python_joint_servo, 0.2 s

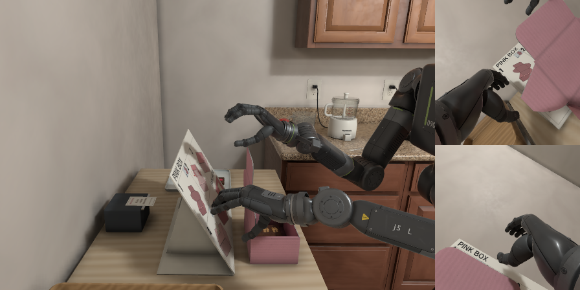R joints 27 -7 -23 97 -29 -17 29, 616 17 328, 91 26 -31, 29 9 95, 54, tips 15 12 124, 21 81 125, 4 81 125, -12 82 122, -28 84 109. L joints 43 47 -50 92 30 -18 26, 624 205 170, 60 -21 -77, -67 38 -64, 70, tips 15 -4 124, 21 -89 125, 4 -89 125, -12 -90 122, -28 -91 109. Torso joints 386. Base. Camera 652 835 540, 1 -96 -29, -100 -1 0
right.servo_j([0.474, -0.125, -0.399, 1.685, -0.503, -0.305, 0.508])
right.gripper.move(0.054)
right.move_thumb(0.015, 0.012, 0.124)
right.move_index(0.021, 0.081, 0.125)
right.move_middle(0.004, 0.081, 0.125)
right.move_ring(-0.012, 0.082, 0.122)
right.move_little(-0.028, 0.084, 0.109)
left.servo_j([0.745, 0.817, -0.871, 1.611, 0.520, -0.322, 0.448])
left.gripper.move(0.070)
left.move_thumb(0.015, -0.004, 0.124)
left.move_index(0.021, -0.089, 0.125)
left.move_middle(0.004, -0.089, 0.125)
left.move_ring(-0.012, -0.090, 0.122)
left.move_little(-0.028, -0.091, 0.109)
torso.move(0.386)
base.move(0.000, 0.000, 0.000)

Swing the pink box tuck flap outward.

right.move_middle(0.004, 0.082, 0.125)
right.move_ring(-0.012, 0.083, 0.122)
left.servo_j([0.755, 0.804, -0.886, 1.604, 0.511, -0.316, 0.430])
left.move_little(-0.027, -0.091, 0.108)
